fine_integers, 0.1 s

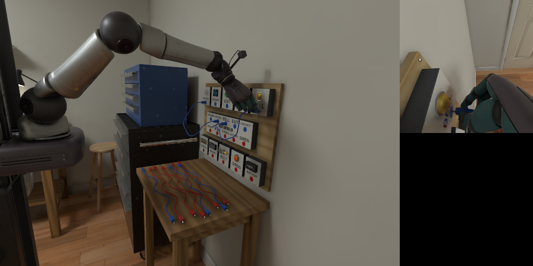R 740 -203 382, 68 5 -73, -20 -95 -25, 0, tips 13 38 124, 16 58 126, 7 44 64, -10 42 57, -22 41 52. Base. Camera 200 -785 456, 46 86 -23, 89 -46 4
73993,-20293,38159,-27453,4267,-10685,0,1308,3762,12434,1636,5795,12644,682,4446,6449,-967,4215,5745,-2157,4113,5236,0,0,0

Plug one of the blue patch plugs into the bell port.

74997,-19753,38113,-27414,4204,-10702,0,1952,6351,11341,2102,2921,11327,680,4545,6282,-1022,4271,5669,-2139,4115,5146,7,5,4
